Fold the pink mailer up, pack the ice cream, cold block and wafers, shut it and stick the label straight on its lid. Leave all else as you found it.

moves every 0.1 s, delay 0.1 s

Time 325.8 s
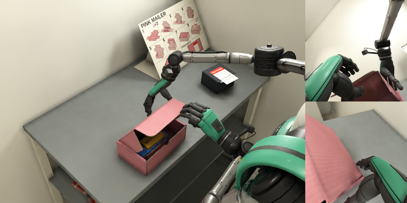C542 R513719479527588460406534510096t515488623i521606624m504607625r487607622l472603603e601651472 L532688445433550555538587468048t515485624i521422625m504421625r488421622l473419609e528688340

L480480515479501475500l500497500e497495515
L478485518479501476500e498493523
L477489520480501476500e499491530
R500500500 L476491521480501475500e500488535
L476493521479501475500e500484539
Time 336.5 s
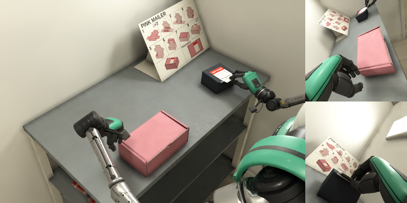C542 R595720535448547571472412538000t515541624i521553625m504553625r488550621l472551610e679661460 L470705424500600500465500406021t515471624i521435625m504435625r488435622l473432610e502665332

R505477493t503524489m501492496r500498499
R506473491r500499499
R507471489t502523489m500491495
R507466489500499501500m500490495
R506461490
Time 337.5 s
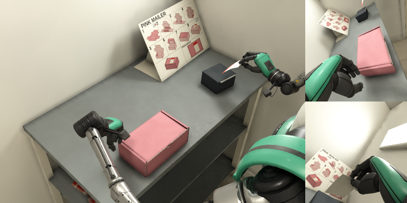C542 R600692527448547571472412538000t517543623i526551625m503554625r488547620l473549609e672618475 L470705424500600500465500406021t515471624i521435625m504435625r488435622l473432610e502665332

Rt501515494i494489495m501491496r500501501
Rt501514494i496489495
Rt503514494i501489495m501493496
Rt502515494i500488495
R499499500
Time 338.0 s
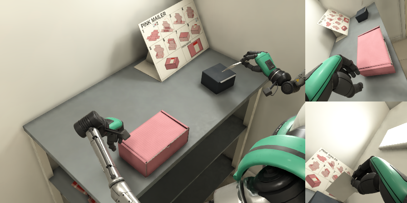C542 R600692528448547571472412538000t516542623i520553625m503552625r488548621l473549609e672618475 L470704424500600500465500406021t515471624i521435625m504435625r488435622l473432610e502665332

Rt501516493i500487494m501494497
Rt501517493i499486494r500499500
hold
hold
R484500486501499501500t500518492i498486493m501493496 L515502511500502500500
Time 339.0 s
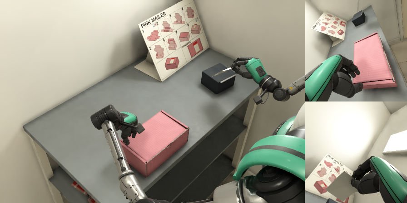C542 R584692513446545571473411536000t515543623i517553625m505551625r488546620l473549609e682640467 L485707435500600500460500408021t515471624i521435625m504435625r488435622l473432610e505668339

R460499462502497502500
R459499462502497502500
R459499463502497502500
R459499463502497501500
R459499463501497501500
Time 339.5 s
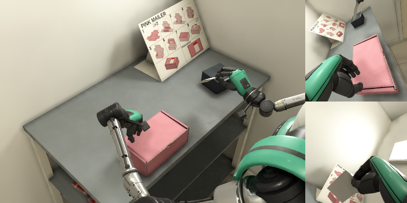C542 R564691495442541570474409532000t515543623i517553625m504551625r488546620l473549609e678667455 L486707435500600500460500408021t515471624i521435625m504435625r488435622l473432610e505668339

R460499463501497502500
R460500462502496502500e470533485
R460500463t501521490e467530486
R459499463502497501500
R459500464501497502500
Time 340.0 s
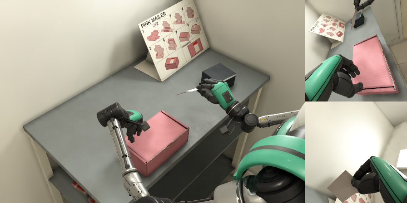C542 R544691476438537569475407528000t515543623i517553625m504551625r488546620l473549609e662685446 L486707435500600500460500408021t515471624i521435625m504435625r488435622l473432610e505668339

R460500463501497502500
R461499463502497501500
R460499463502497501500t500520491i503482492
R460500464501497502500
R460501464501497502500
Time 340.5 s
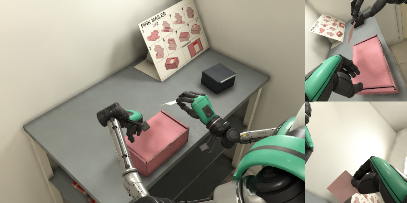C542 R523690457434533567477406524000t515543623i518553625m504551625r488546620l473549609e643695436 L486707435500600500460500408021t515471624i521435625m504435625r488435622l473432610e505668339

R462502467501497501500
R472508477501498501500
R484513489
R495511497
hold
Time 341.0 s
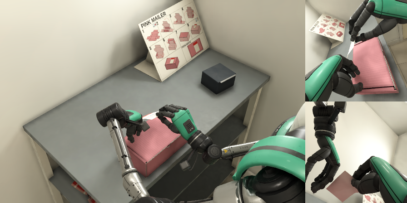C542 R509694445431531566478405522000t516543623i519553625m504551625r488546620l473549609e630696430 L485707435500600500460500408021t515471624i521435625m504435625r488435622l473432610e505668339

R501500500
hold
R500500500
hold
Rt498520491m500492495
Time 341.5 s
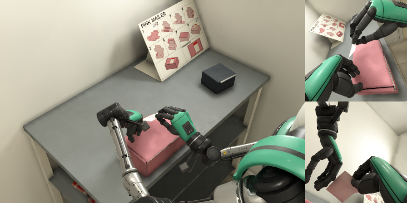C542 R509694445431531566478405522000t516543623i519553625m504551625r488546620l473549609e630696430 L486707435500600500460500408021t515471624i521435625m504435625r488435622l473432610e505668339

hold
R501500500
hold
R500500500
hold
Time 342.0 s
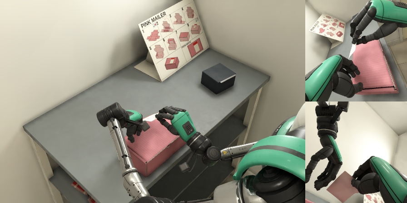C542 R509694445431531566478405522000t515543623i519553625m503551624r488546620l473549609e631696430 L486707435500600500460500408021t515471624i521435625m504435625r488435622l473432610e505668339

hold
R501503500502498498500
R502506500504496496500
R503508501505496495500
R503507501505496496500
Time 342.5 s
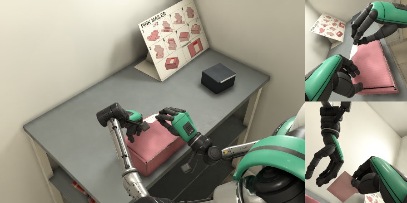C542 R509696446430531564473405517000t515543623i519553625m503551624r488546620l473549609e632696432 L486707435500600500460500408021t515471624i521435625m504435625r488435622l473432610e505668339

R503508501505496496500
R502507500504496496500
R501505500502497497500t497519491m502493496
hold
hold
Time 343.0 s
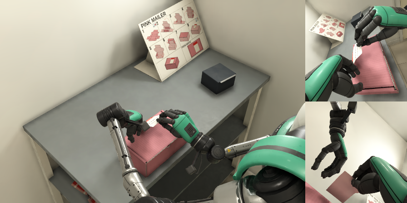C542 R510699446428532562467406510000t515543623i519553625m504551625r488546620l473549609e635695436 L486707436500600500460500408021t515471624i521435625m504435625r488435622l473432610e505668339

hold
hold
R501504500500500501500
R501508501499500501500
R501510501499500501500
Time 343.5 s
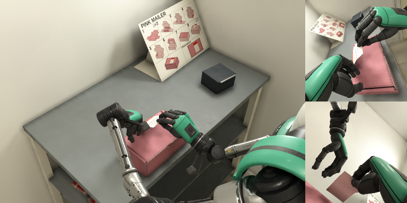C542 R510701446428531562468406510000t515543623i519553625m504551625r488546620l473549609e635695436 L486707435500600500460500408021t515471624i521435625m504435625r488435622l473432610e505668339

R500509500
R500508500
R500506500
R502507498499500499500
R504509496498500497500
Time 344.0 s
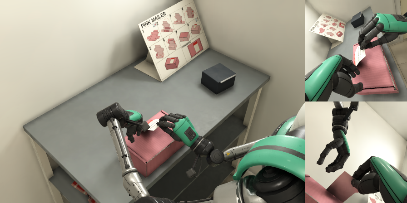C542 R510705446428532562468406511000t515543623i519553625m504551625r488546620l473549609e634695435 L486707435500600500460500408021t515471624i521435625m504435625r488435622l473432610e505668339

R505510495497501496500
R505511496497501497500 L502500501
R504512495497501497500 L510500510
R504514495497500497500 L519500520
R504515496497500496500 L526499527
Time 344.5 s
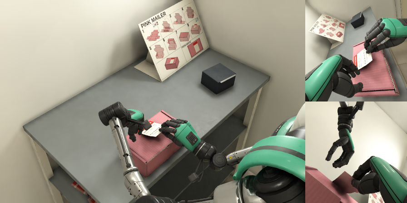C542 R513711443431539561463408516000t515543623i519553625m504551625r488546620l473549609e636696433 L489708439500600500460500408021t515471624i521435625m504435625r488435622l473432610e506669342

R505515497497500497500 L529500529
R503509498498501498500 L529503529
R501504498 L526507526
L517513516
L508517507
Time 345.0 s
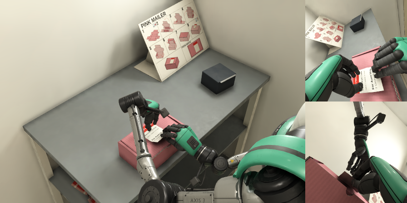C542 R514715442432543560460410519000t515543623i519553625m504552625r488546620l473549609e637696431 L502710452500600500460500408021t515471624i521435625m504435625r488435622l473432610e510670352

L501520501
Rt497518492i500482491m500492495 L500519500500500500500
L500517499
L501514500
Rt497520491i498485493m501493496 L500510499
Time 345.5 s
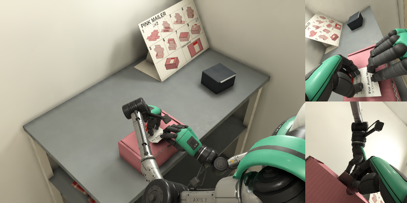C542 R514716442433543560460410519000t515541624i522552625m503551624r488547620l473549609e637696431 L502718453500600500460500408022t516472624i521435625m504436625r488435622l473432610e512672353

Ri498487494m501494497
Lt499499500
hold
Lm500499501
Rt498511496i498494497m501497498 Lt499498500
Rt500501500i499500500m500500499r500499500
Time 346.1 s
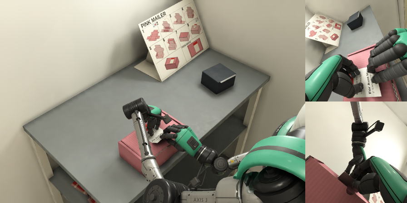C542 R514716442433543560460410519000t515541624i524552625m503551624r488547620l473549609e637696431 L502718453500600500460500408022t516472624i521435625m504436625r488435622l473432610e512672353

Rt500499500i500501500m500501500r500501500l500501500
Rt500498500i500501500m500502500r500502500l500502500
Rt500498499i501502499m500503500r500503500l500503500 Lt498498500m500499501
Rt500498499i501503500m500503500r500504500l500504500
R500500501t500492500i500510501m500510501r500512500l500511500
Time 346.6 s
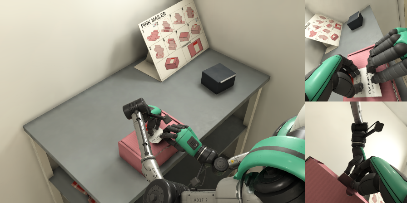C542 R514715442432543560460410519002t515536624i524554625m503554624r488550620l473552609e637696431 L502718453500600500460500408021t515472624i521435625m504435625r488435622l473432610e512672353

Rt500490500i499510501m500510501l499514500
Rt500489500m500509501r500511501l500510500 Lt498497500
Rt499492500i498503500r500507501l500507500 Lm500499501
Rt499494500i498501500
Rt498495500
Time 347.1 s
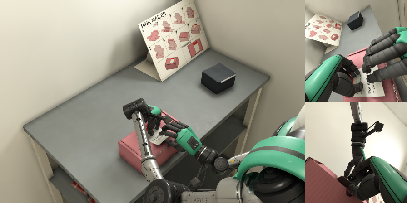C542 R514715442432542560461410519022t516527624i522564626m503565625r488564621l473566609e637696431 L502718453500600500460500408021t515471625i521435625m504435625r488435622l473432610e512672353

R500500499495502499500 Lt498498499m500499501
R500497496486508497500
R502495492480509494500
R505494490481506489500t499498500
R509495488484502486500t500501500e509502486 Lm500497502
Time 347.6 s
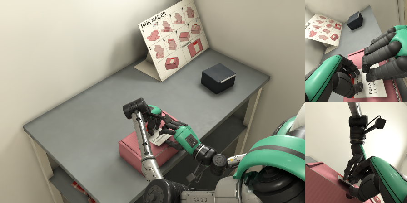C542 R515714441442560555457420541026t514524624i521564626m503565625r488565621l473567609e637698423 L502718453500600500460500409020t517471624i521436625m504437625r488435622l473432610e512672353

R512496485487500487500t500502500e508500493 Lt496498500
R513497487491500490500t501505500
R512497488495500495500 Lm500496502
R510497491 Lt496499500
Lt495499500
